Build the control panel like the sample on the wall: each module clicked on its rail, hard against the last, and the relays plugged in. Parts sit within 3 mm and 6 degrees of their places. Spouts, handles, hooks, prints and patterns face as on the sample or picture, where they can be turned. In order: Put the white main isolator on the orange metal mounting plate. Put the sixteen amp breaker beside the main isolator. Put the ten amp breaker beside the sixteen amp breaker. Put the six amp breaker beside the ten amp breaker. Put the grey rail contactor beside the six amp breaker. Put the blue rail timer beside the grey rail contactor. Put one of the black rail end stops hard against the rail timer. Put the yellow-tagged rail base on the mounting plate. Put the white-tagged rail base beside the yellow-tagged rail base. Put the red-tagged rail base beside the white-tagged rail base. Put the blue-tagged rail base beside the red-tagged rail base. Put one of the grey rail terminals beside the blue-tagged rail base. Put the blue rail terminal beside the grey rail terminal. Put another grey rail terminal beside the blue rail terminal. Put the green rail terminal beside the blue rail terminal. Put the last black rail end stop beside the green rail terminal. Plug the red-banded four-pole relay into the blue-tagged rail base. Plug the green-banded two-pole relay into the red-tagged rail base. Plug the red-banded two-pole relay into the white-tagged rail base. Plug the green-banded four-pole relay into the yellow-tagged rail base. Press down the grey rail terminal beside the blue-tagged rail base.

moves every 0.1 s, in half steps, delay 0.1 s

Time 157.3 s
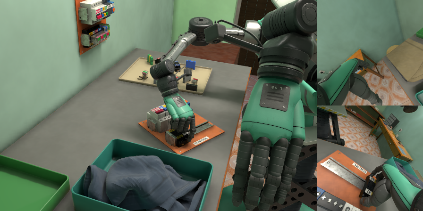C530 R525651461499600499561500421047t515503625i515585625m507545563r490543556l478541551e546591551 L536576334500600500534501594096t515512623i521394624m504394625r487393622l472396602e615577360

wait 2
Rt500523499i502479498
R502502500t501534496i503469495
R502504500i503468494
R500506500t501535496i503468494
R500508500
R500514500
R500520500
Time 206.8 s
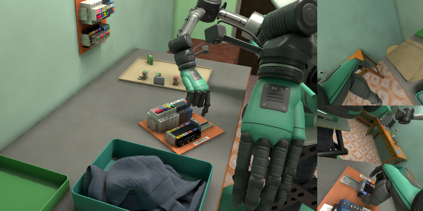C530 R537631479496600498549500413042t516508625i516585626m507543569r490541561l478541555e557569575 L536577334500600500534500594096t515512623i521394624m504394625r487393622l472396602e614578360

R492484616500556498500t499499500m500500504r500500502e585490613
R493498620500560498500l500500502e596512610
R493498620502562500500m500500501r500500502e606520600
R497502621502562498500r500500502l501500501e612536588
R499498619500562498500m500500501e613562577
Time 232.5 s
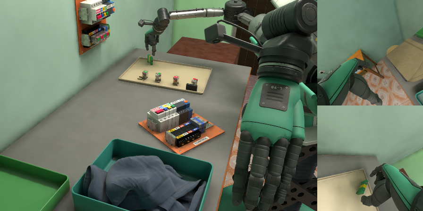C530 R497642627501600499459502591042t515507624i515586626m506544574r490540566l478539560e592584609 L536576334500600500534501594096t515512623i521394624m504394625r487393622l472396602e614578360

hold
hold
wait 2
R500518500500502502500t500504500i500498500
R502536500502504502500
R502540500t500504500i500497500
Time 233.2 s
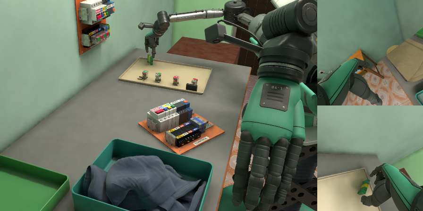C530 R497646627500600499460501592040t515509624i515585626m506544574r490540566l478539560e591585609 L536576334500600500534500594096t515512623i521394624m504394625r487393622l472396602e614578360

R500532500500500500500t500504500i500497500
R500518500i500497500
R500506500t500503500i500497500
Rt500503500i500496500
Rt500503500i500495500
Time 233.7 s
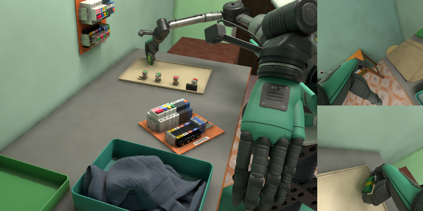C530 R497651627500600500461500592032t515515624i515579626m506544574r490540566l478539560e590585609 L536576334500600500534501594096t515512623i521394624m504394625r487393622l472396602e614578360

Rt500504500i500494500
Rt500504500i500494500
Rt500501500i500497499
Rt501512498i501487497m500500498r500500499l500500499
Rt502524495i503476494m500500497r500500497l501500497
R502498500t503533491i504469491m500500497
Ri504470491m500500497r500500497
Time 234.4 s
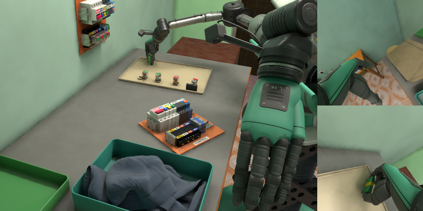C530 R497652627500600500461500592027t515517624i515575625m506544572r490540564l479539558e591585609 L536576334500600500534501594096t515512623i521394624m504394625r487393622l472396602e614578360

R500498500t503533491i504469491m500500497r500500497l501500498
Rt503532491m500500497l501500498
Rm500500497r500500497l500500498
R500490500i504469490m500500497r500500497l500500498
R500474500
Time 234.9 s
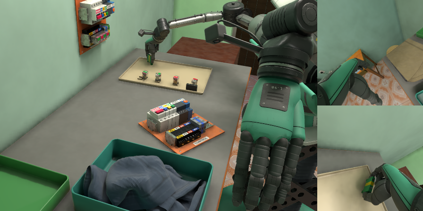C530 R497651627500600500461500592026t515518624i515575625m506544568r491540560l479539555e591585609 L536576334500600500534500594096t515512623i521394624m504394625r487393622l472396602e614578360

R502448498m500500497r499501497l500501498
R503422494
R511414471
R522420435500496500500t502532491m500501498r500501499l500501499
R533440404502494500500
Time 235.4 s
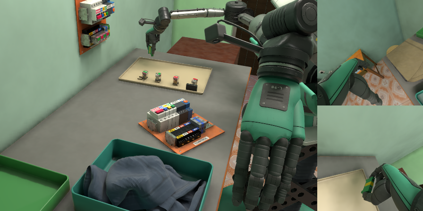C530 R498634622500600499460500592027t515518624i514575625m506544564r490541557l479540552e594584610 L536576334500600499534501594096t515512623i521394624m504394625r487393622l472396602e614578360

R540468387500494498500
R543488379500494498500r500501499l500501499
R544498375498494498500
R544502375498494500500
R542502373498494500500e473482490
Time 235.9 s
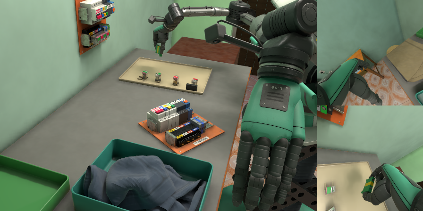C530 R509628592500600500455500589027t515518624i514575625m506545563r490542556l478542551e595584610 L536576334500600499534501594096t515512623i521394624m504394625r487393622l472396602e614578360

R542502373498494498500e463474480
R544502373498494498500e455470477
R544504375498494498500e442470467
R542502375498494498500e437468462
R544502373498492498500e431460449
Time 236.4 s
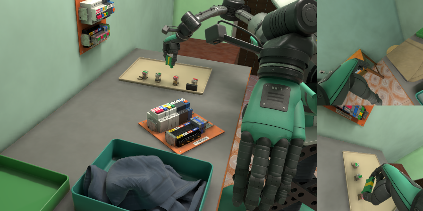C530 R520628558499600500450500587027t515518624i514575625m506545563r490542556l478542551e582576603 L536577334500600500534501594096t515512623i521394624m504394625r487393622l472396602e614578360

R544502373498492500500e427460438
R544502373498494500500e428440418
R544502373498494498500e435424401
R544502375500494498500e445420388
R544502375498494498500e455432377
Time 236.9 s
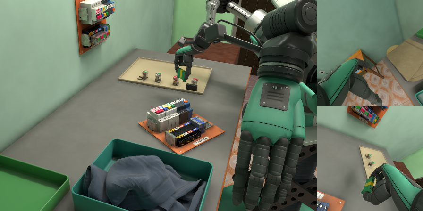C530 R531628525499600500445499583027t515518624i514575625m506545563r490542556l478542551e564559580 L536577334500600499534501594096t515512623i521394624m504394625r487393622l472396602e614578360

R544502375498494498500e465442373
R544502375498494498500e476452369
R544510377498494500500e485466366
R542522377498494500500e486488368
R536544398498494498500e483514388
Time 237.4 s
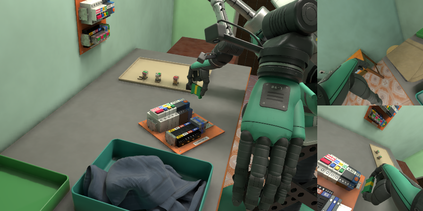C530 R543629492499600500440499580027t515518624i514575625m506545563r490542556l478542551e558548544 L536576334500600499534501594096t515512623i521394624m504394625r487393622l472396602e614578360

R524568435e480534422
R511574469e477546454
R504560488e481538477
R502536498e489522490
R502514500
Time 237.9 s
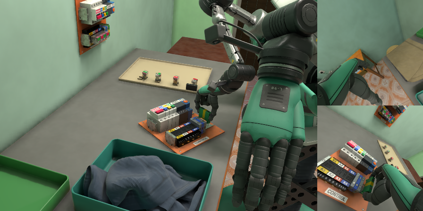C530 R547644479500600500439500579027t515518624i514575625m506545563r490542556l478542551e553557532 L536577334500600500534501594096t515512623i521394624m504394625r487393622l472396602e614578360

hold
hold
R500500500
hold
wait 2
R497502495
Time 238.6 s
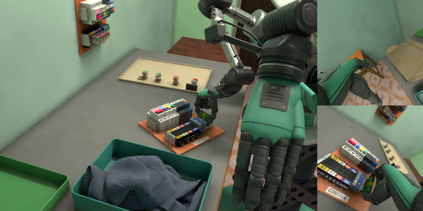C530 R547645479500600500439500579027t515518624i514575625m506545563r490542556l478542551e553557532 L536577334500600500534500594096t515512623i521394624m504394625r487393622l472396602e614578360

R491506493500498502500
R491508493t501532491r499501500
R493510493
R497512495
R498514498
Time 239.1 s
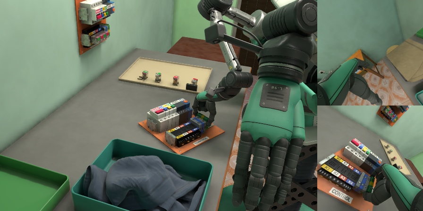C530 R545648477499600500438500579027t513518624i514575625m506545563r489543556l478542551e553559530 L536576334500600500534501594096t515512623i521394624m504394625r487393622l472396602e614578360

R498516498
R498516498
R498518498
R498524500
R498530500t505531491
